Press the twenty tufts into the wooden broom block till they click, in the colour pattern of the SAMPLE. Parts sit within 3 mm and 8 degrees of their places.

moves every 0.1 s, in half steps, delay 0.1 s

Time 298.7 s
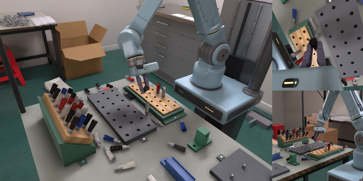C532 R515600409528582450408510463013e549495451

R512500571466488488500
R514500570467490487500
R512500569469490489500
R512504571467488490500
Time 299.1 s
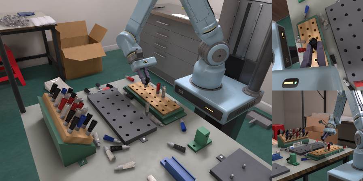C532 R518600424539564434411507454013e540498465

R511508570466490488500
R510516563469492489500
R510526553475492491500
R508530540482494493500
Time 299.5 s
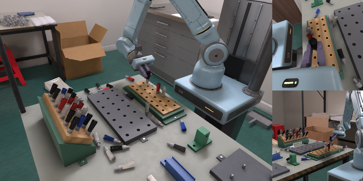C532 R520602439548543423415501447013e531506481

R505528526488496497500
R503518513
R500506503499498498500
hold
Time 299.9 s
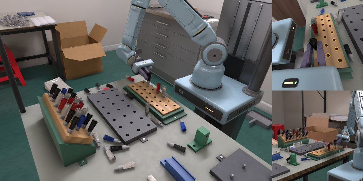C532 R521607446552533421417498444013e525514489

R500500500500500500500
hold
R500504500
R500508500
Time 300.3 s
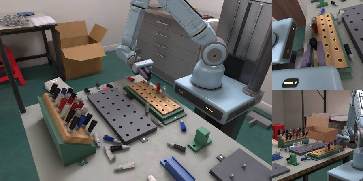C532 R521607446552533421417498444013e524514489

R498510501
R498510501
R500514500
R500518500
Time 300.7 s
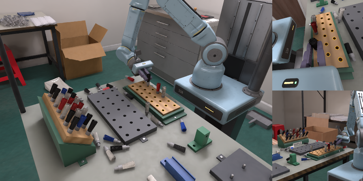C532 R521609446552533421417498444013e523516489

R500522500
R500520500
R500516500
hold
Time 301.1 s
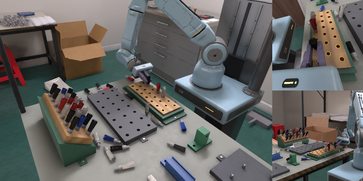C532 R521612446553532421417499444013e521519489

hold
R500508500
R500500500
R500498500
hold
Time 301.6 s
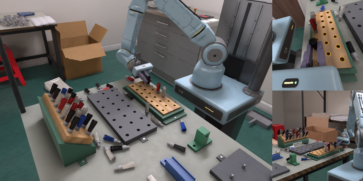C532 R522612446553532421417499444013e521518489

hold
R500498500501500502512
hold
hold
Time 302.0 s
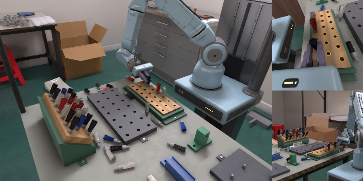C532 R521612446552533421417499444015e522518489

R501500502
R500498500
R495492496499500498500
R495480496
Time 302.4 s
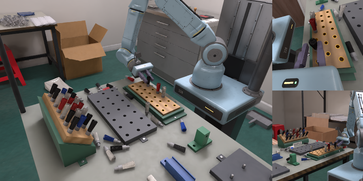C532 R521612445552534422417499444026e522517489

R496466498
R497454500
R494448499
R482454499501500502500
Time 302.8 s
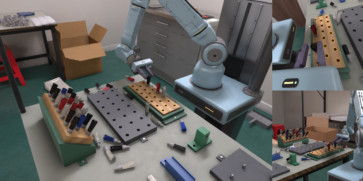C532 R520606445552533421417499444026e526513488

R464466500505498504500
R443482498506496505500
R425492497509496508500
R415498498512498509500
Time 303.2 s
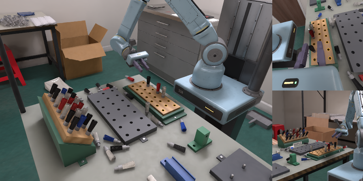C532 R513597445553537423418499443026e529509486

R412500497512498509500
R413502499512496509500
R415502498510496507500
R412502497512498509500
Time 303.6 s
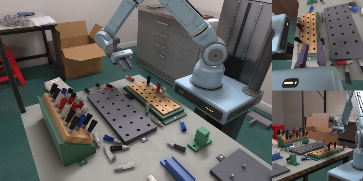C532 R494597445552547429420499440026e524514483

R412504497512498509500
R412510497512498509500
R412520497512498509500
R415532498512496509500
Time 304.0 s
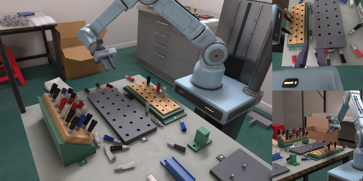C532 R475598444551556434421499439026e516523480

R413544499512496509500
R418552498509498508500
R428552498509498508500
R442548497508498507500
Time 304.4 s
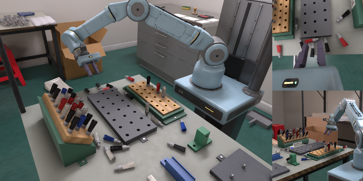C532 R456606444549564441423500436026e506540476

R460538498505500504500
R476526501502500503500
R490514500
hold
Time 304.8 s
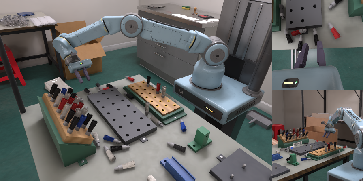C532 R447614444548568444424501435026e501555474

hold
hold
R509516488500498500500
R519532478
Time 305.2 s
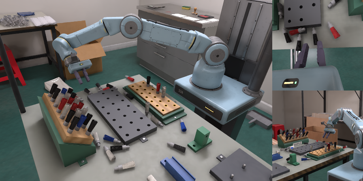C532 R447615444547568444424500435026e501556474

R520536474
R517528482
R511526489
R508524491
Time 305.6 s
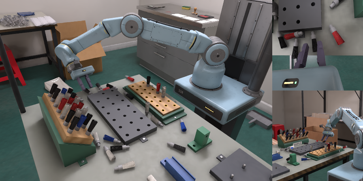C532 R451621439548568445424500435026e501554472

R504518495
hold
R500502500
hold
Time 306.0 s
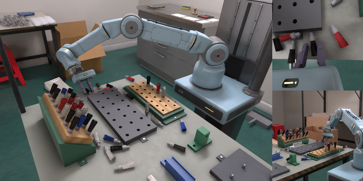C532 R452625438548568445424500435026e501555471

R500502500500498500474
hold
hold
hold
hold
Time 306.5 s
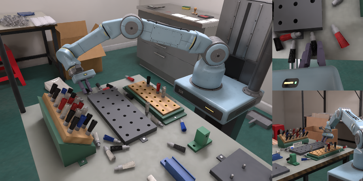C532 R452625438549568445425501434014e501555471

hold
hold
hold
R502482499
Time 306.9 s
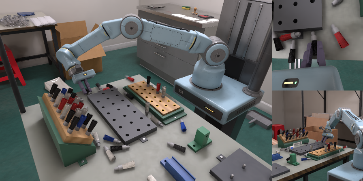C532 R452625438549568445425501434013e501555471

R506458498503502500500
R519440498511504504500
R534436494516506508500
R551434488523508510500
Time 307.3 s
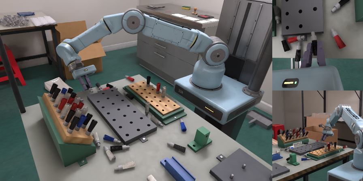C532 R453619438548569446424501435013e504546470

R563436484530510512500
R568448483533512513500
R570464486535514513500
R570480486535514513500
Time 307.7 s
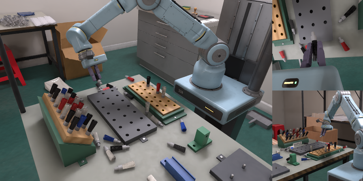C532 R466604435536584459419507442013e518520461

R571490483533512513500
R569496485533512513500
R569500485533512513500
R571500483534512514500
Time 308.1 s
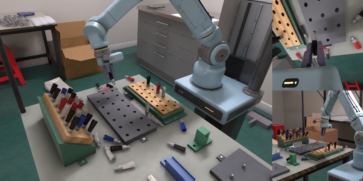C532 R481601432524595479412512453013e535505450

R569500485535512513500
R571498483535514513500
R569500485533514513500
R569500485533512513500e564482458
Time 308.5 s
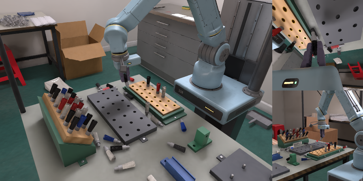C532 R497601428513599502407513465013e551497439

R571500483534512514500
R569500485533514513500
R569500485533514513500
R569498485534514514500
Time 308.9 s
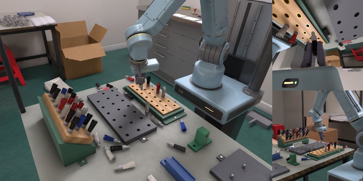C532 R512601425504597525403510477013e565494430

R571500483535514513500
R571504483534514512500
R569508485533512513500
R565516486530510512500
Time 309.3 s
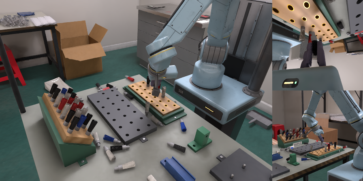C532 R525601422499589546401506487013e578496419

R554526488526510510500
R538532491519508508500
R525528493511506504500
R513516497506502501500
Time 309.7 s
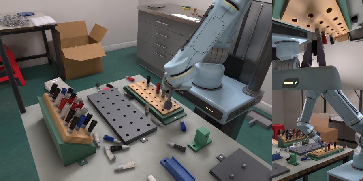C532 R538606419496576565400498496013e586503407

hold
R500500500500500500500
hold
R500502500
R500504500
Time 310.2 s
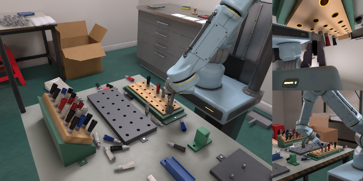C532 R540608418496574567400497497013e587505404

R500508500
R500510500
R500512500
R500514500
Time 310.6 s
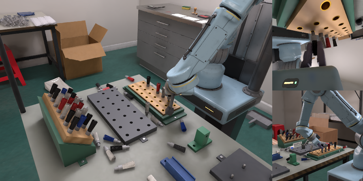C532 R540610418496574567400497497013e586506403

R500516500
R500518500
R500518500
R500518500
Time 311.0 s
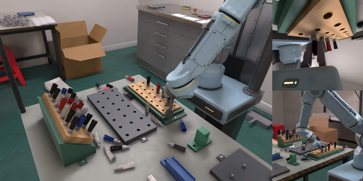C532 R540613418496574567400497497013e586508401

R500522500
R500524500
hold
hold
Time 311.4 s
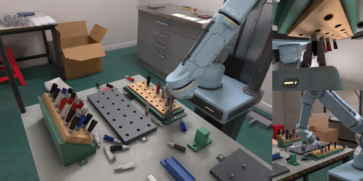C532 R540613418497573568400498497014e585509400

hold
R500508500
R500500500
R500498500
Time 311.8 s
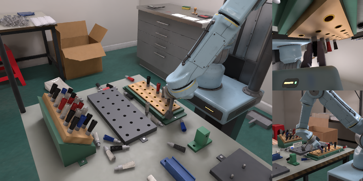C532 R540614418496573568400498497013e585509400

hold
hold
R500498500498500501512
hold
hold
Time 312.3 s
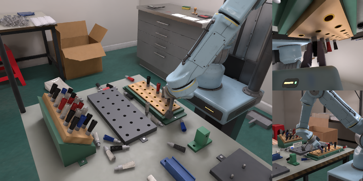C532 R540613418496574567400498497016e585508401

hold
R499496498
R494492499502500499500
R493482500
